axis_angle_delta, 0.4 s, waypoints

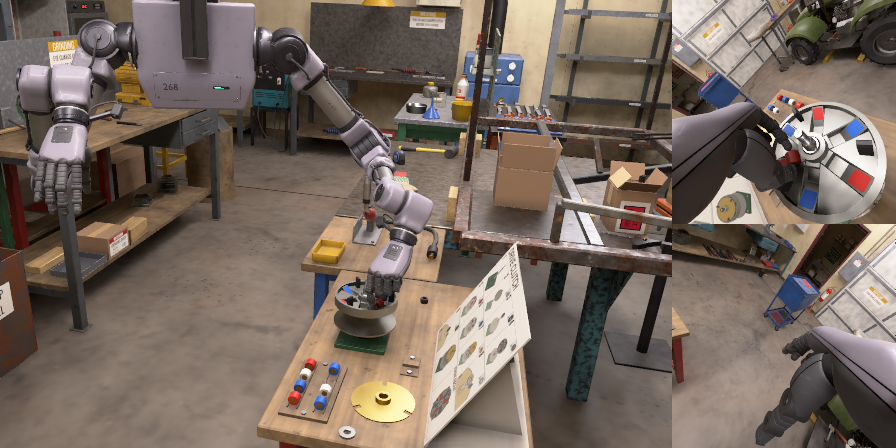R 476 -198 399, 0 0 -100, 100 0 0, 96, tips 15 -12 123, 26 105 124, 5 106 125, -16 106 122, -40 102 103. L 409 419 126, 0 0 -100, -73 68 0, 10, tips 15 -30 124, 22 -64 125, 5 -45 63, -12 -43 55, -28 -41 50. Base. Camera 1601 122 778, -92 14 -36, 14 99 4

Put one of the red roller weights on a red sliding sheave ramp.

right position: 0.0 0.0 0.0
left position: 0.2 -0.5 3.6; rotation: -0.01 0.02 1.00 1.0; gripper: 1.2; thumb: 0.0 0.1 0.0; index: 0.0 -0.1 0.1; middle: 0.0 0.1 0.5; ring: 0.0 0.2 0.5; little: 0.0 0.1 0.3
base: 0.0 0.0 0.0
